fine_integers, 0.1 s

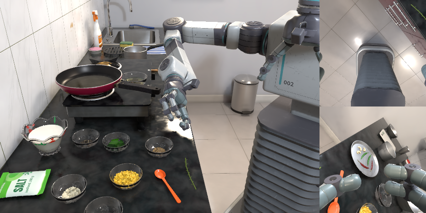R 602 -187 175, 65 69 -31, 58 -19 80, 26, tips 0 -22 130, 12 21 131, -12 21 131. L 499 51 331, 0 0 -100, 0 -100 0, 126, tips 0 75 145, 12 -74 147, -12 -74 147. Camera 1106 217 563, -64 -61 -46, -69 72 1
60245,-18718,17488,15221,19339,17774,2648,0,-2242,12964,1152,2116,13118,-1152,2116,13118,49865,5136,33142,-31397,-15,25,12610,0,7514,14545,1152,-7403,14656,-1151,-7403,14656

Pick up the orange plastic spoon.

62505,-17174,15280,17414,19869,16181,2612,0,-2230,12983,1152,2107,13129,-1151,2107,13128,49917,5151,33075,-31399,-10,46,12610,0,7514,14545,1152,-7403,14656,-1151,-7404,14656
